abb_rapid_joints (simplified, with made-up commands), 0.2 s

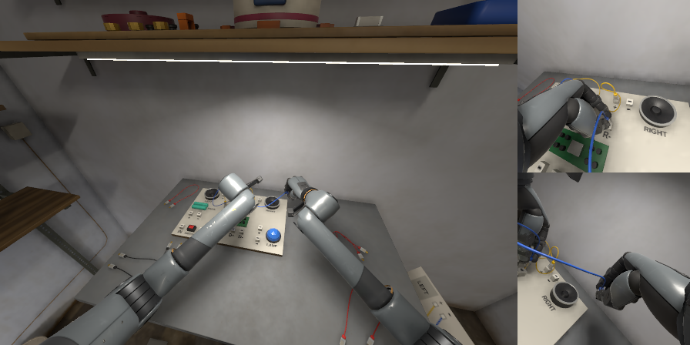R joints 18 28 -29 106 1 -45 35, 663 -123 984, 48 12 -87, 84 21 50, 0, tips 17 38 123, 24 54 126, 6 49 122, -14 42 56. L joints 35 17 -37 88 11 -78 81, 666 47 926, 7 -37 -93, -88 -46 11, 0, tips 12 -39 123, 24 -52 125, 6 -45 63, -14 -43 56. Torso joints 700. Base. Head 0 36. Camera 138 0 1471, 81 0 -59, 0 -100 0
T_ROB_R: MoveAbsJ [17.9,27.7,-28.6,105.6,1.1,-45.3,34.9], v10, fine, tool0;
T_ROB_R: g_MoveTo 0.0;
T_ROB_R: Set_thumb [17.2,38.4,122.9];
T_ROB_R: Set_index [24.1,54.2,125.8];
T_ROB_R: Set_middle [5.6,48.9,122.5];
T_ROB_R: Set_ring [-13.5,42.3,56.1];
T_ROB_L: MoveAbsJ [35.4,17.1,-36.5,87.8,10.8,-77.6,81.4], v10, fine, tool0;
T_ROB_L: g_MoveTo 0.0;
T_ROB_L: Set_thumb [12.2,-38.7,122.7];
T_ROB_L: Set_index [23.9,-51.8,124.7];
T_ROB_L: Set_middle [5.6,-44.9,63.1];
T_ROB_L: Set_ring [-13.6,-43.2,56.0];
Set_torso [700.0];
Set_base [0.0,0.0,0.0];
Set_head [0.1,36.0];

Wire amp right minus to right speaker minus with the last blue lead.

T_ROB_R: Set_thumb [24.0,60.8,113.7];
T_ROB_R: Set_index [22.1,29.2,113.5];
T_ROB_R: Set_middle [5.6,48.8,122.3];
T_ROB_R: Set_ring [-13.4,42.4,56.1];
T_ROB_L: MoveAbsJ [35.5,16.3,-36.0,87.1,10.8,-79.0,82.9], v20, fine, tool0;
T_ROB_L: Set_thumb [18.8,-55.8,116.3];
T_ROB_L: Set_index [22.0,-33.7,116.0];
T_ROB_L: Set_middle [5.6,-45.0,63.0];
T_ROB_L: Set_ring [-13.4,-42.8,56.3];
